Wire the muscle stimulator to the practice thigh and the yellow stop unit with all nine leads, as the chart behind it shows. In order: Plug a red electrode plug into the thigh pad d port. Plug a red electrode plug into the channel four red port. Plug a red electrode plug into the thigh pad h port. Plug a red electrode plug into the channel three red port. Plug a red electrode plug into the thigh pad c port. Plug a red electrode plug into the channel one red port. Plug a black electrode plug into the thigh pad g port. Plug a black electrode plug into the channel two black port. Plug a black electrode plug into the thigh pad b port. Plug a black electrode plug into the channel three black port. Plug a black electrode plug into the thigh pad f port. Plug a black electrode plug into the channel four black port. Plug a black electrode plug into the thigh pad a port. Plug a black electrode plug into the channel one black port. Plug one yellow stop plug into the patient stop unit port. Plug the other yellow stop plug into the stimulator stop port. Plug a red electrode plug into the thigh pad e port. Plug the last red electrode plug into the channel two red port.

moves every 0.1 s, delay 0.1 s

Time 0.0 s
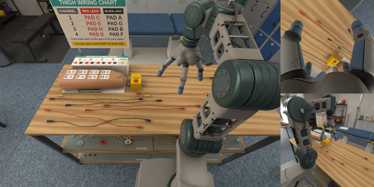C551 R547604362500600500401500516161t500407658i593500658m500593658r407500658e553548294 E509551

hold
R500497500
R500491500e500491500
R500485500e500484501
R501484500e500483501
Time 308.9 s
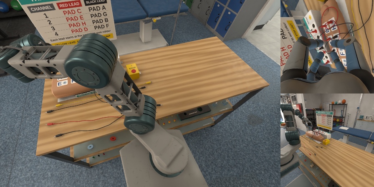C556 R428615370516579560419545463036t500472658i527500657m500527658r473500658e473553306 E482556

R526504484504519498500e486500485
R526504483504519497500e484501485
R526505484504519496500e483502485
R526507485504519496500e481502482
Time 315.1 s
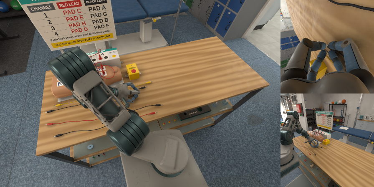C556 R494670367567560544426557536017t500483656i519500657m500518656r484500655e453568316 E482556

R500482500
R500487500
R500494500
hold
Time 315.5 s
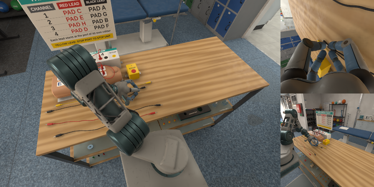C556 R494664367567560544426556536017t500483656i519500657m500518656r483500655e457563314 E482556

hold
hold
R500483500503501502500
R500465501506502505500
R497456502508504508500
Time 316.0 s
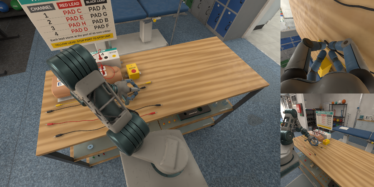C556 R494659367566560545425554538017t500483656i519500657m500518656r483500655e462558309 E482556

R493456505509506510500
R488462508510507512500
R485470511510507513500
R483477513510508513500
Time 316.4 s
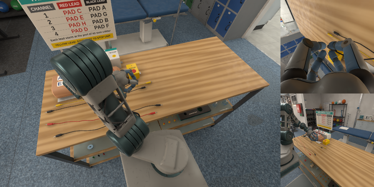C556 R491643369561564548422538549017t500483656i519500657m500518656r483500655e471551301 E482556

R482482513510508513500
R481484514510508513500
R481486514509508513500e500499497
R480488515509508514500
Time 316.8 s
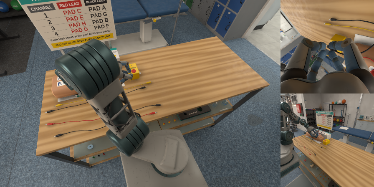C556 R483634375553568550423514562017t500483656i519500657m500518656r483500655e475550298 E482556

R480489514509508514500
R480490514508509514500
R480492515507509514500
R479493515507508515500
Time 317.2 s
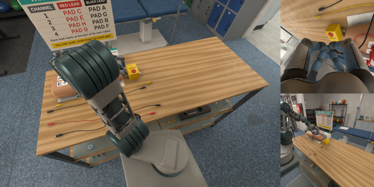C556 R474630381546572553432490572017t500483656i519500657m500518656r483500655e474550298 E482556

R480493515507508515500
R480493515507509515500
R479494515507509514500
R478494515506509514500
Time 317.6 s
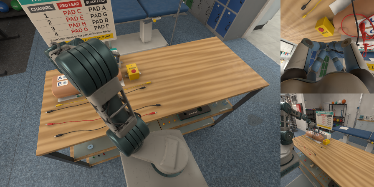C556 R465627388537575555447469579017t500483656i519500657m500518656r483500655e474551301 E482556

R479495515506509515500
R479495516506509515500
R480495516505509515500
R479496515504509515500
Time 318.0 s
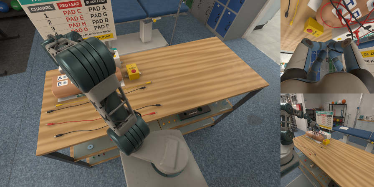C556 R454624395527577557470451581017t500483656i519500657m500518656r483500655e471552305 E482556

R479497515504510515500
R479497515504510516500
R479497515504509516500
R481497515504509515500
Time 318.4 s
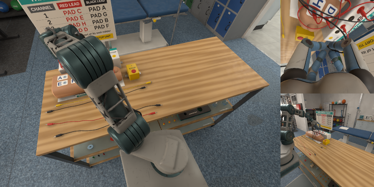C556 R445623402518579558495442581017t500483656i519500657m500518656r483500655e470554309 E482556

R480499514503510515500
R480500514503510515500
R480500514502509516500
R481501514502509516500
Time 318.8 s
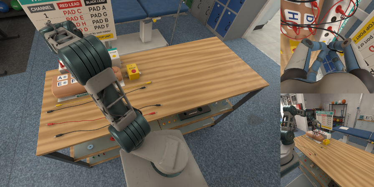C556 R437622407511580559517440578017t500483656i519500657m500518656r483500655e468556312 E482556

R482503514502510515500
R482505513501510515500
R483508512500510516500
R488515510500509515500
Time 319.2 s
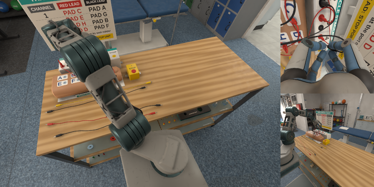C556 R428624413501580560542445572017t500483656i519500657m500518656r483500655e466559317 E482556

R492520507500508513500
R496522503499506510500
R499519501499504507500
R500511501
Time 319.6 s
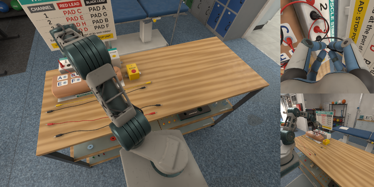C556 R424632416494580560560455566017t500483656i519500657m500518656r483500655e466560320 E482556

hold
R501500500500500500500
hold
hold
